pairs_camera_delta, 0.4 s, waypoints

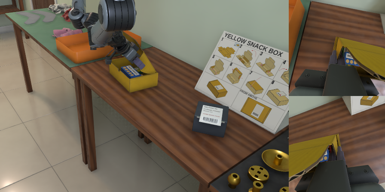R -17 -140 1273, 54 49 68, 48 49 -73, 7. L -124 -234 1424, 53 50 69, 53 43 -72, 6. Base. Camera 666, 4 -85 -52

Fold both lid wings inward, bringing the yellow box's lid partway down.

R: position x=-13 y=+27 z=+7 rotation rx=+7.7 ry=+6.9 rz=-12.9 grip=+17 | L: position x=-13 y=+25 z=+7 rotation rx=+9.6 ry=+8.7 rz=-11.8 grip=-3 | base forward=+0 left=+0 turn_left=+0.0
